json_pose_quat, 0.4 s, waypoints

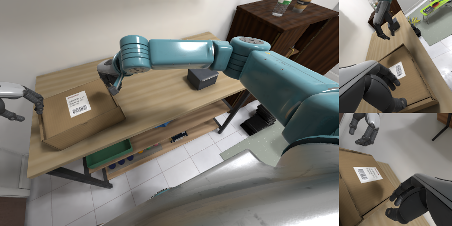R 549 4 176, 18 10 -98, 84 49 21, 16, tips 15 31 124, 21 62 125, 4 62 125. L 536 269 182, -5 13 -99, -39 91 14, 30, tips 15 -25 124, 21 -69 125, 4 -69 125. Base. Camera 139 -30 532, 50 -24 -83, -42 -91 0
{"right": {"position": [0.549, 0.004, 0.176], "rotation": [0.054, 0.495, 0.862, 0.091], "gripper": 0.016, "thumb": [0.015, 0.031, 0.124], "index": [0.021, 0.062, 0.125], "middle": [0.004, 0.062, 0.125]}, "left": {"position": [0.536, 0.269, 0.182], "rotation": [0.012, 0.198, -0.978, -0.068], "gripper": 0.030, "thumb": [0.015, -0.025, 0.124], "index": [0.021, -0.069, 0.125], "middle": [0.004, -0.069, 0.125]}, "base": [0.000, 0.000, 0.000]}

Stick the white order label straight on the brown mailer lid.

{"right": {"position": [0.548, 0.004, 0.176]}, "left": {"position": [0.532, 0.296, 0.196], "rotation": [0.013, 0.198, -0.978, -0.069], "thumb": [0.015, -0.024, 0.124], "index": [0.021, -0.070, 0.125], "middle": [0.004, -0.070, 0.125]}}
